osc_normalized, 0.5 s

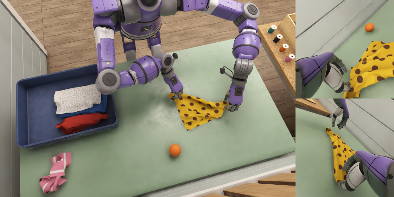R 378 76 45, 0 0 -100, 92 39 0, 31, tips 15 24 124, 21 69 125, 4 70 125, -12 70 122. L 526 308 78, 0 0 -100, -96 28 0, 31, tips 15 -24 124, 21 -69 125, 4 -70 125, -12 -70 122. Base. Camera 766 -184 1040, -36 10 -93, 25 97 1

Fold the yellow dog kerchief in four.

[0.007, 0.000, 0.068, 0.001, -0.001, -0.022, 0.36, 0.000, 0.000, 0.000, 0.000, 0.000, 0.000, 0.000, 0.000, 0.000, 0.000, 0.000, 0.000, 0.090, -0.296, 0.070, -0.004, -0.012, -0.502, 0.36, 0.000, 0.000, 0.000, 0.000, 0.000, 0.000, 0.000, 0.000, 0.000, 0.000, 0.000, 0.000, 0.000, 0.000, 0.000]
